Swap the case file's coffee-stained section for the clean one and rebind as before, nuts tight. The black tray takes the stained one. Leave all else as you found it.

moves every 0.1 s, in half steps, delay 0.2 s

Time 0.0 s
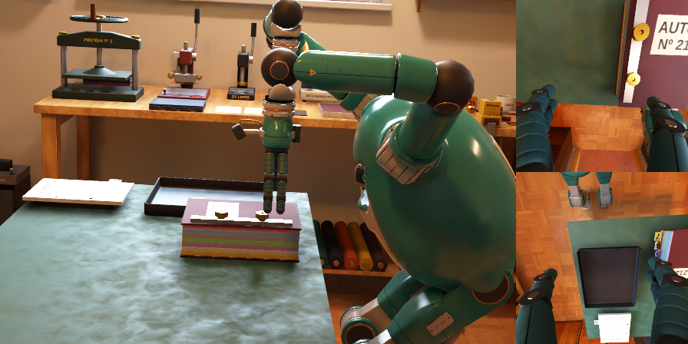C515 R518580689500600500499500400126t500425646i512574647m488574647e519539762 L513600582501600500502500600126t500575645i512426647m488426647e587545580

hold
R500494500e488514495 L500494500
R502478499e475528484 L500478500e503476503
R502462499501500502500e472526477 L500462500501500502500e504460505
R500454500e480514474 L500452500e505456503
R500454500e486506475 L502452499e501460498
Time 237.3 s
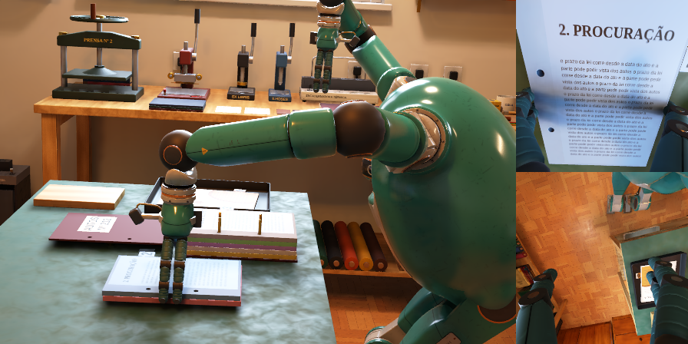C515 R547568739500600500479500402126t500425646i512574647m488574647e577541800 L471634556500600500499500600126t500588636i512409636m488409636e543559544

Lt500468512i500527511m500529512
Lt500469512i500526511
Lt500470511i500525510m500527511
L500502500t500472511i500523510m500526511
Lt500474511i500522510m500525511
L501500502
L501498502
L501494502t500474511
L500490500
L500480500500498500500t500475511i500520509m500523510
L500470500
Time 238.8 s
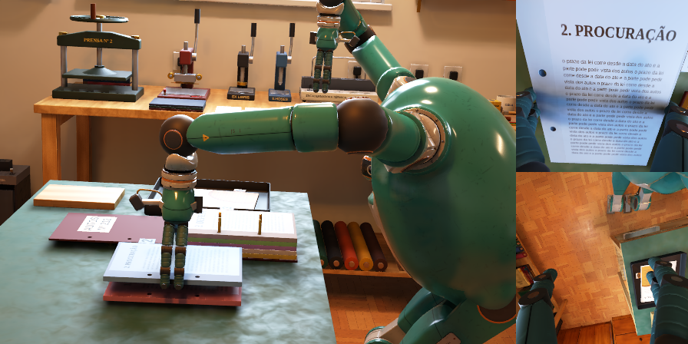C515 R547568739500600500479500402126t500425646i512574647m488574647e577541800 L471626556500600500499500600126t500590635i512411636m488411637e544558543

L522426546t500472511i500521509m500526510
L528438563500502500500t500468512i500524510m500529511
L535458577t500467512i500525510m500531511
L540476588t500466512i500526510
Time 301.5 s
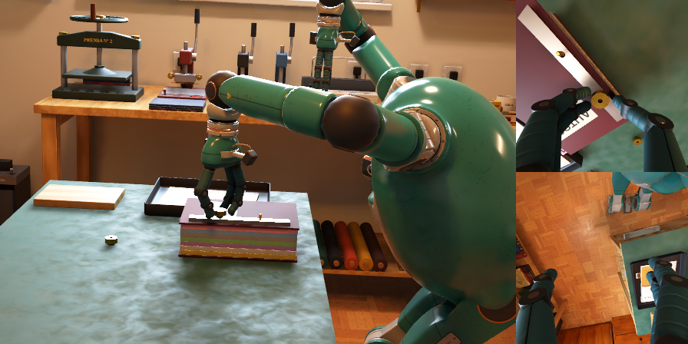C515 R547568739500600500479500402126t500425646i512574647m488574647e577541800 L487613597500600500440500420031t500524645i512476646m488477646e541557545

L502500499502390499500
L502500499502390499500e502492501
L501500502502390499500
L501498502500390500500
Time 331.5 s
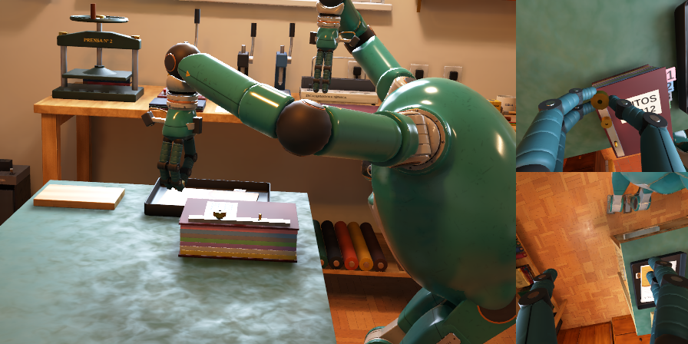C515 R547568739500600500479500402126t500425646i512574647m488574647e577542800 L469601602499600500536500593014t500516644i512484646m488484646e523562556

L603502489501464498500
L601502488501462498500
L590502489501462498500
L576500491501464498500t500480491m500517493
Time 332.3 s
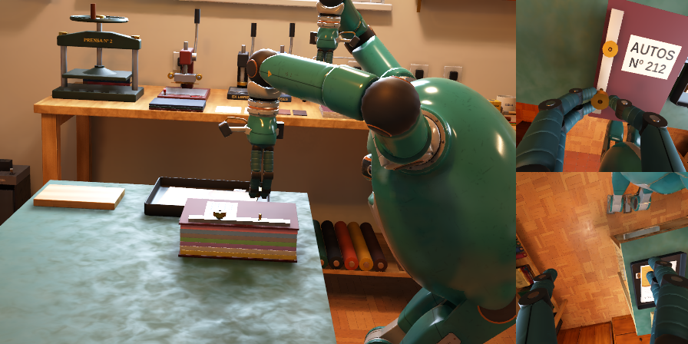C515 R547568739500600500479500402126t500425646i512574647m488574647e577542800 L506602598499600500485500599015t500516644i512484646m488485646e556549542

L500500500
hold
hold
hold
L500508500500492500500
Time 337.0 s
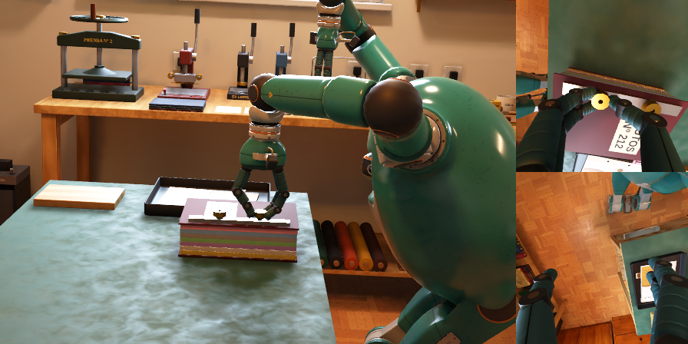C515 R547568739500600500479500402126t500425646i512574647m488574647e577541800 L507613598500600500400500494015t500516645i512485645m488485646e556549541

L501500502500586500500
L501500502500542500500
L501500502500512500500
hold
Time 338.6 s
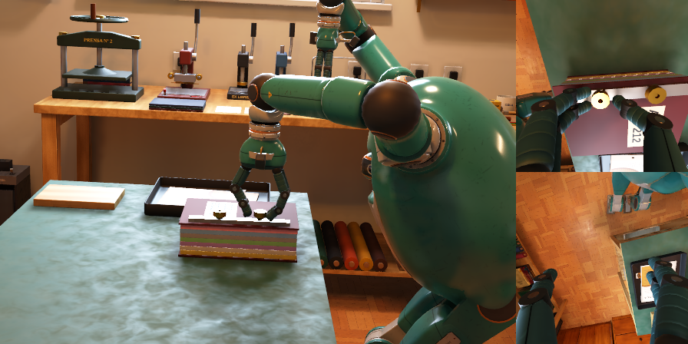C515 R547568739500600500479500402126t500425646i512574647m488574647e577541800 L507613598500600500400500504030t500524645i512476646m488477646e556550541

L501500498500392500500
L501500498500392500500
L502500499502392499500e503504497
L502500499502392499500
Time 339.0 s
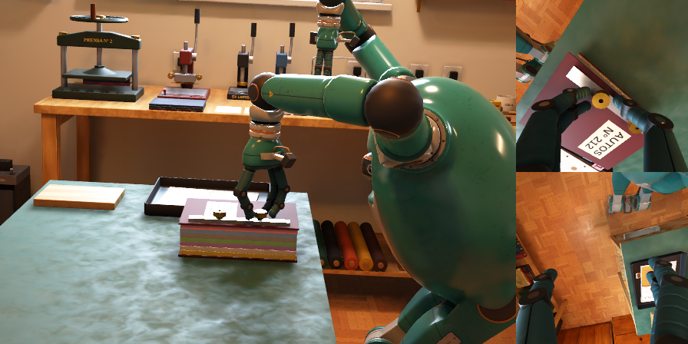C515 R547568739500600500479500402126t500425646i512574647m488574647e577541800 L507613597500600500428500431031t500524645i512476647m488477646e557549541

L502500499500394500500
L502500499500394500500
L500500500502392499500
L501500502502392499500
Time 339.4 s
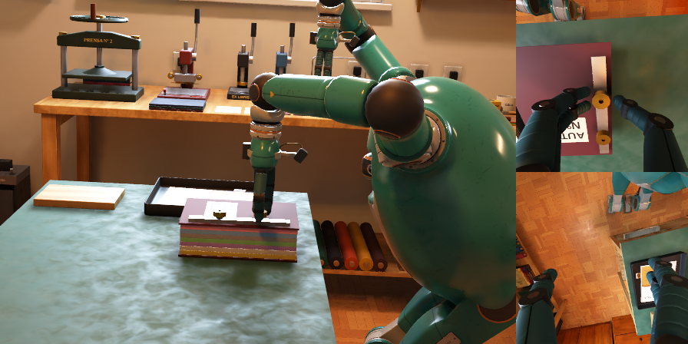C515 R547568739500600500479500402126t500425646i512574647m488574647e577541800 L507613597500600500498500400031t500524645i512476647m488477646e557549541

L502500501502392499500
L502500501502392499500
L502500499502392499500
L501500502500392500500e498504499
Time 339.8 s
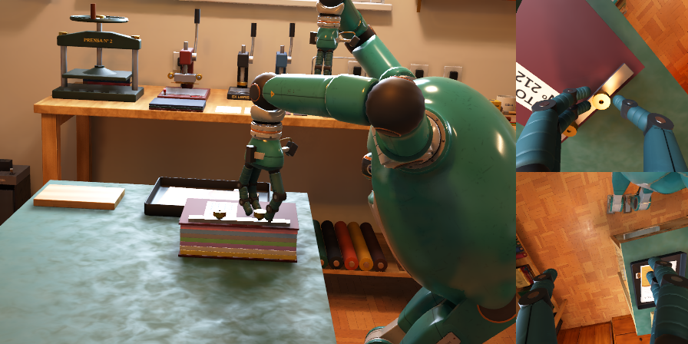C515 R547568739500600500479500402126t500425646i512574647m488574647e577541800 L507613597500600500571500429031t500524645i512476647m488477646e557549541

L501500502500392500500
L499500502502394499500
L500500500502392499500
L501500502502392499500
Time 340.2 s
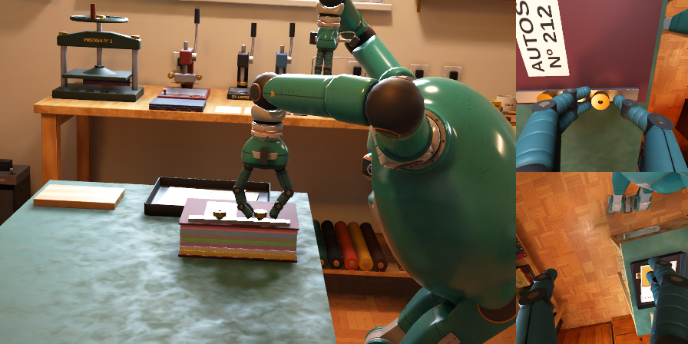C515 R547568739500600500479500402126t500425646i512574647m488574647e577541800 L508613598500600500600500501031t500524645i512476647m488477646e557549541

L499500502500394500500
L499500502500394500500
L498500501502392499500e498504499
L498500501502392499500
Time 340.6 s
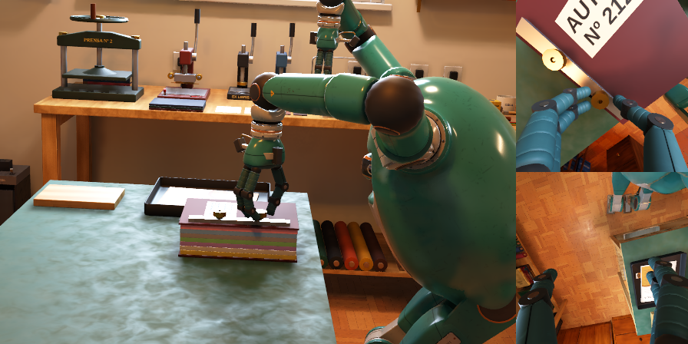C515 R547568739500600500479500402126t500425646i512574647m488574647e577541800 L507613598500600500570500572031t500524645i512476647m488477646e557548542

L498500501500392500500
L498502501500392500500
L498500501500400500500
L499500498502436499500
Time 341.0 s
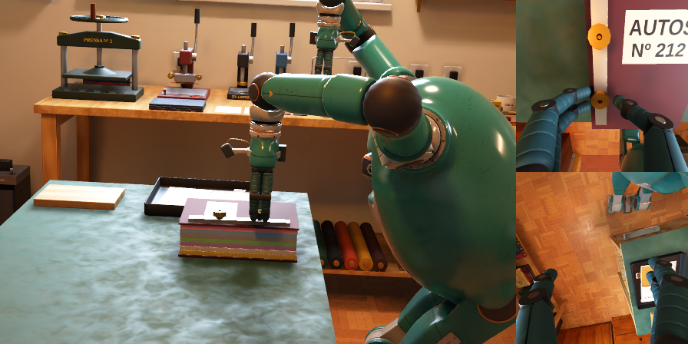C515 R547568739500600500479500402126t500425646i512574647m488574647e577541800 L507613598500600500497500600031t500524645i512476647m488477646e556549542

hold
L500500500500496500500
hold
hold
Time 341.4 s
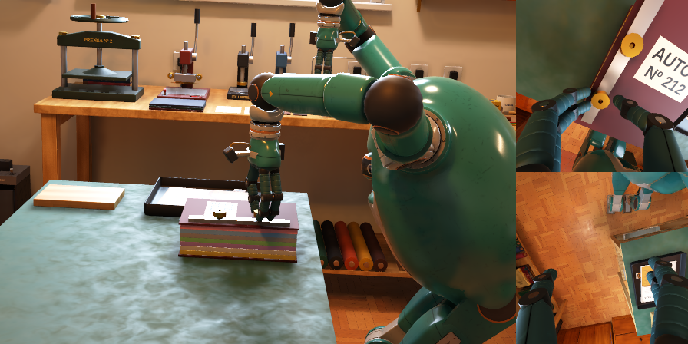C515 R547568739500600500479500402126t500425646i512574647m488574647e577541800 L507613598500600501460499592031t500524645i512476647m488477646e557548542

L500502500500502500500t500496500i500504500m500504500
L500502500500506500500t500495500i500505500m500505500
L500502500500518500500t500495500i500505500
L500502500498536501500t500495500i500505500m500505500
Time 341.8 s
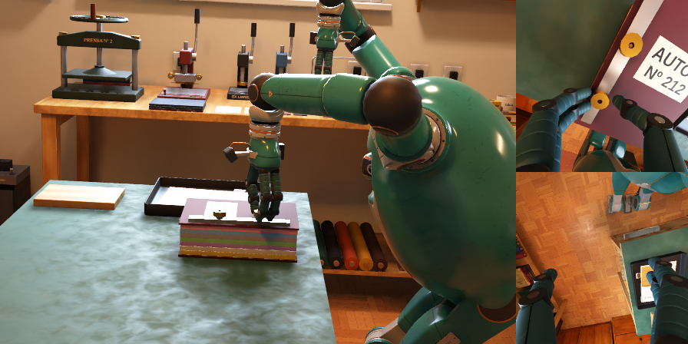C515 R547568739500600500479500402126t500425646i512574647m488574647e577541800 L507613598500600500461500592028t500523645i512478647m488478646e556548542

L500500500498566501500t500499500i500501500m500501500
L502500501500594500500t500492497i500507498m500506498
L502500499500606500500t500483493i500513495m500513495
L500500500500610500500t500479490i500518493m500517493
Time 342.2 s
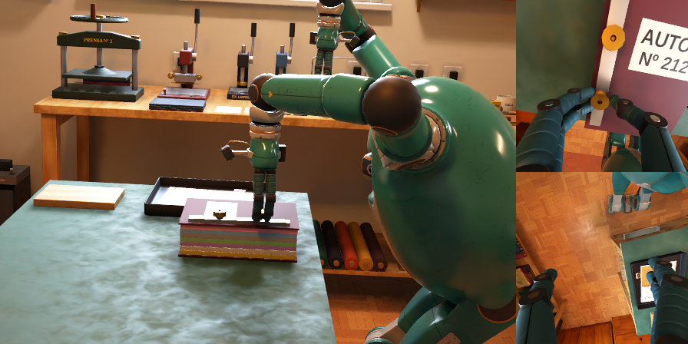C515 R547568739500600500479500402126t500425646i512574647m488574647e577541800 L507613598500600500497500600019t500518645i512482647m488482647e556548542

L500500500498610501500t500485493i500512495m500512495e499506498
L500498500499610502500i500513496m500513496
L499498498500610500500t500483493i500514495m500514495
L499498498500610500500t500481491i500516494m500516494
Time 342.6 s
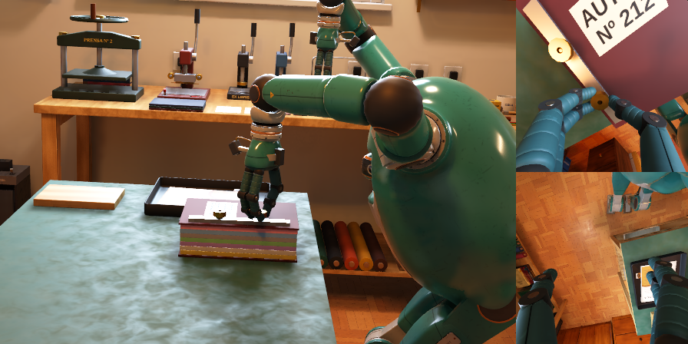C515 R547568739500600500479500402126t500425646i512574647m488574647e577541800 L508613598500600500570500571015t500515644i512484646m488484646e557548542

L498498501498610501500
L498498501498612501500t500481491i500515494m500515494
L498498501500612500500t500482492i500514495m500514495
L498498501500610500500
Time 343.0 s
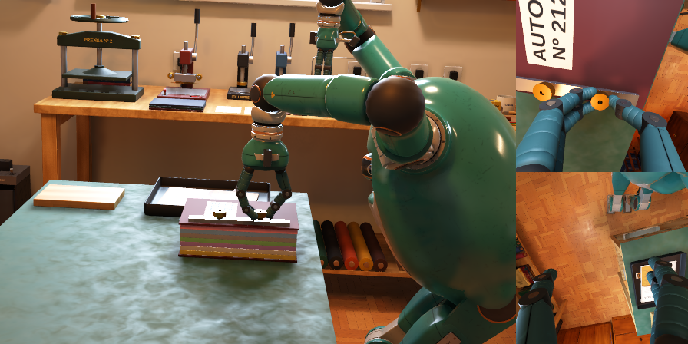C515 R547567739500600500479500402126t500425646i512574647m488574647e577541800 L508613598500600500600500498014t500516644i512485646m488484646e557548542

L498498501498610501500t500483492i500513495m500513495e497508497
L498498501498612501500t500484493i500512495
L498498501500612500500m500512495
L499498502500610500500
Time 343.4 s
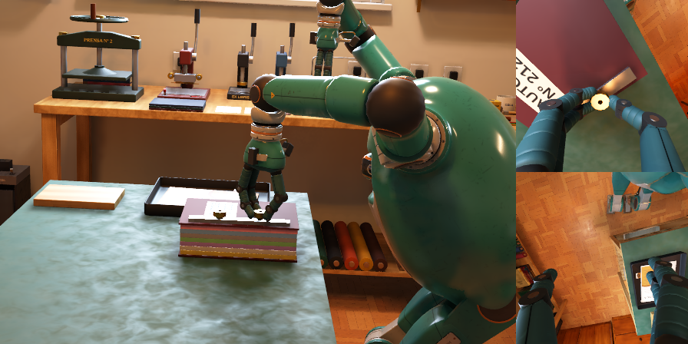C515 R547567739500600500479500402126t500425646i512574647m488574647e577541800 L507613597500600500567500426015t500516645i512484646m488484646e557549541

L497498503498610501500
L497498503498610501500t500485494i500511496m500511496
L499498502498610501500
L499498502498610501500t500484493
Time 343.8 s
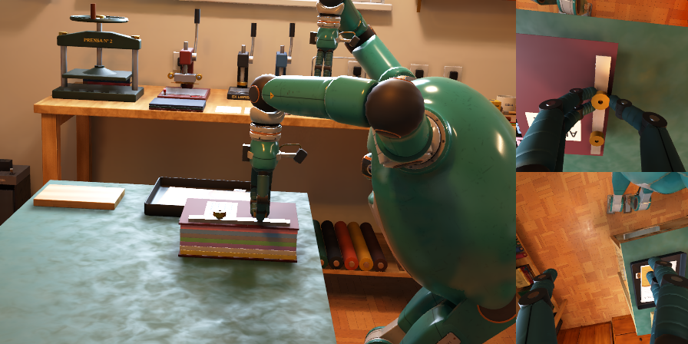C515 R547568739500600500479500402126t500425646i512574647m488574647e577541800 L507613597500600500492500400015t500516645i512484646m488485646e557549541

L499498502498610501500
L499498502500610500500
L499498502500610500500t500485494m500510496
L499498502498612501500t500487495i500509497m500509497
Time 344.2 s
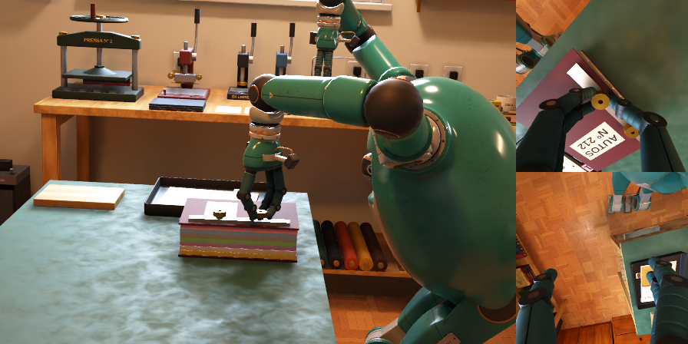C515 R547568739500600500479500402126t500425646i512574647m488574647e577541800 L507613597500600500422500437015t500516645i512484646m488485646e557549541

L499498504498612501500t500489495i500508497m500508497e493508498
L501498504498610501500t500491497i500507498m500507498
L501498502498610501500
L501498502498602501500i500507497
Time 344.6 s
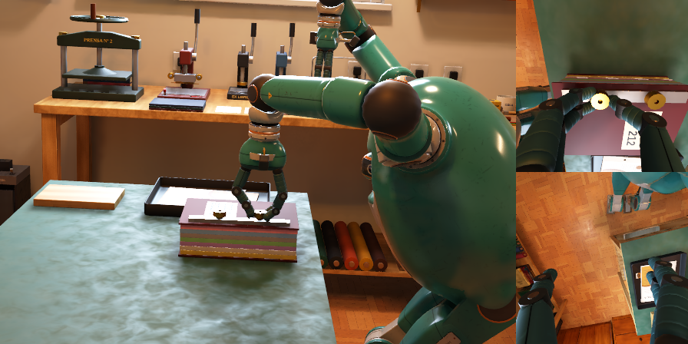C515 R547567739500600500479500402126t500425646i512574647m488574647e577541800 L506613598500600500401500514015t500516645i512484647m488484646e556550541

L501498502500566500500
Lt500492496m500507497
Lt500492497i500507498m500506498
hold
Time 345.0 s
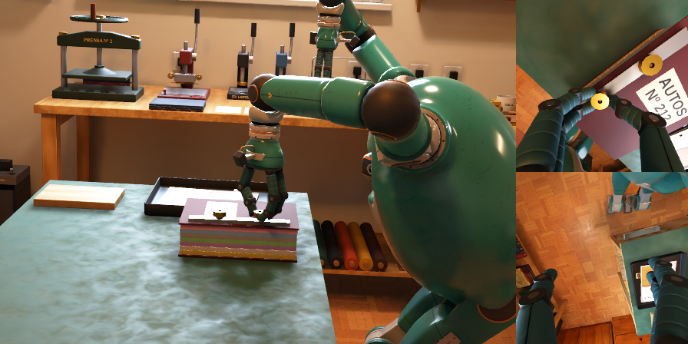C515 R547568739500600500479500402126t500425646i512574647m488574647e577541800 L507613598500600500426500567016t500516645i512483646m488484646e556550541

Lt500491496m500507497
Li500508497
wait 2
Lt500490496i500509497m500508497
Lm500509497
Lt500489496
hold
Lt500495498i500505499m500505499
L501496502500498500500t500501500i500501500m500500501
L501496502500488500500t500502500i500499500m500499500
L500496500500476500500t500503500i500497500m500497500
L500498500500450500500t500504500i500496499m500497499
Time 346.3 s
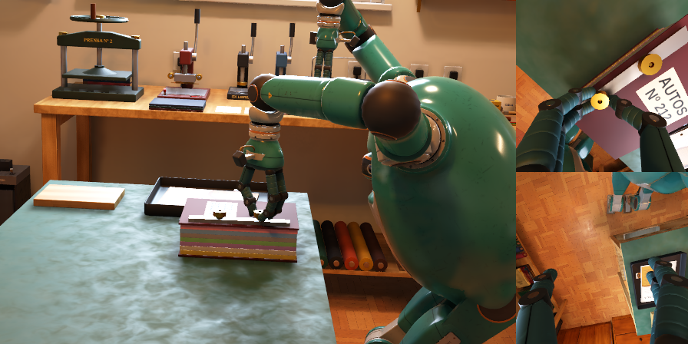C515 R547568739500600500479500402126t500425646i512574647m488574647e577541800 L507613598500600500425500566017t500517645i512483647m488483647e556550541

L500498500500418500500t500505500i500495499m500495499
L499500498502398499500t500504500i500495499
L499500498502392499500t500503500i500497500m500497500
L499498498502390499500i500499500
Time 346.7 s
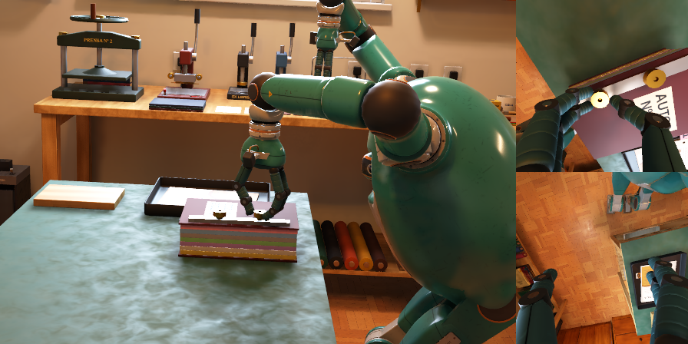C515 R547568739500600500479500402126t500425646i512574647m488574647e577541800 L507612598500600500406500535025t500521645i512479646m488479646e556550541

L499498498500390500500e501504498
L501500498500390500500t500501500
L501500498502390499500
L501500498502390499500
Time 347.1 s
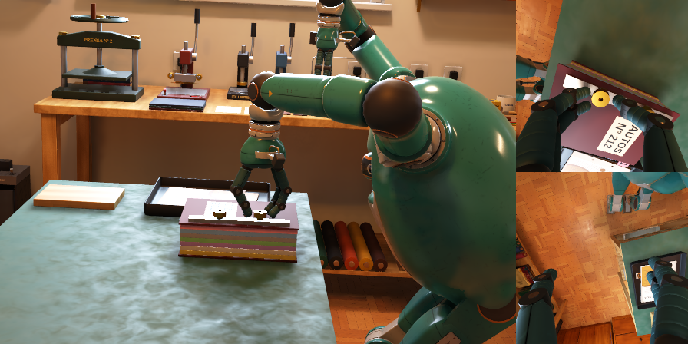C515 R547568739500600500479500402126t500425646i512574647m488574647e577541800 L506612598500600500410500456031t500524645i512476646m488477646e556550541

L502500499502390499500
L502500499500390500500
L502500499500390500500
L502500501502390499500
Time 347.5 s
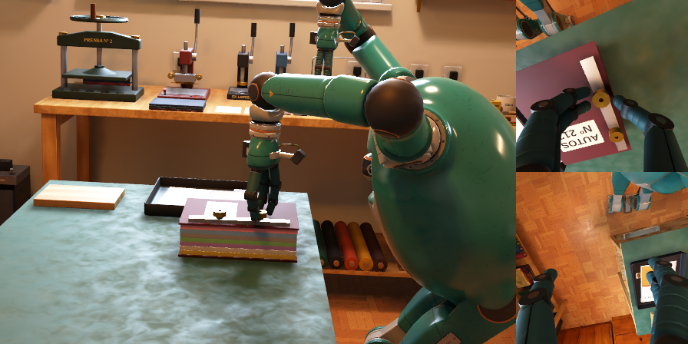C515 R547567739500600500479500402126t500425646i512574647m488574647e577541800 L507612597500600500470500405031t500525645i512476646m488477646e557549541

L502500501502390499500e499504498
L501500502502390499500
L501500502502390499500
L500500500500390500500
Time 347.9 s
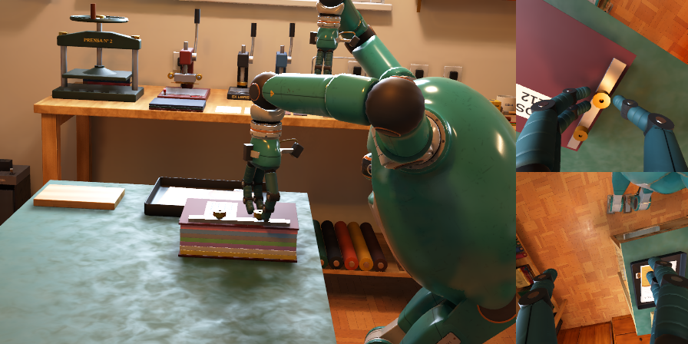C515 R547568739500600500479500402126t500425646i512574647m488574647e577541800 L507612597500600500549500413031t500525645i512476646m488477646e557549541

L501500502500390500500
L501500502502390499500
L501500502502390501500
L501500502500390500500
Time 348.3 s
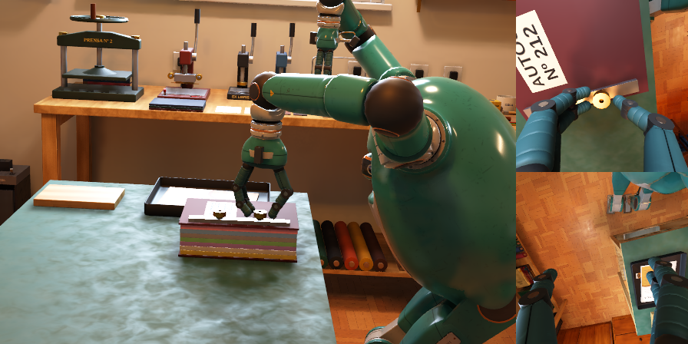C515 R547568739500600500479500402126t500425646i512574647m488574647e577541800 L507612598500600500597500476031t500525645i512476646m488477646e557549542

L501500502500390500500
L498500501502392499500e498506499
L498500501502390499500
L498500501502390499500
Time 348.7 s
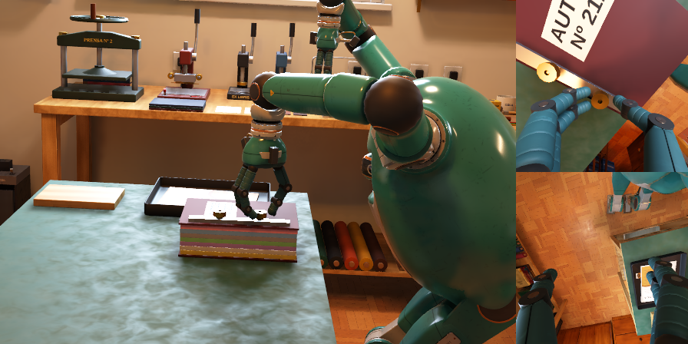C515 R547568739500600500479500402126t500425646i512574647m488574647e577541800 L507612598500600500584500554031t500525645i512476646m488477646e557548542

L498500501500390500500
L498500501500390500500
L498500501500390500500
L500500500502414501500
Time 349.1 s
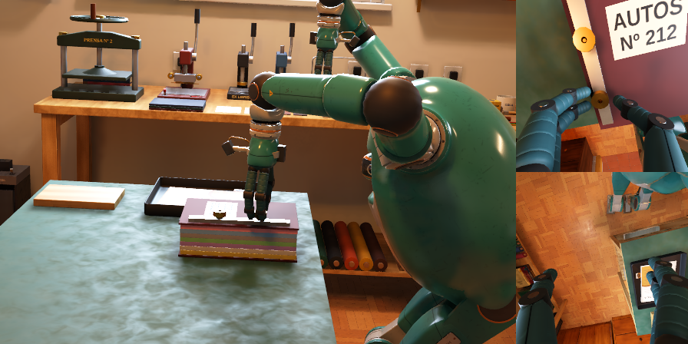C515 R547568739500600500479500402126t500425646i512574647m488574647e577541800 L507612598500600500519500598031t500525645i512476646m488477646e556549542

L500500500501458502500
hold
hold
hold
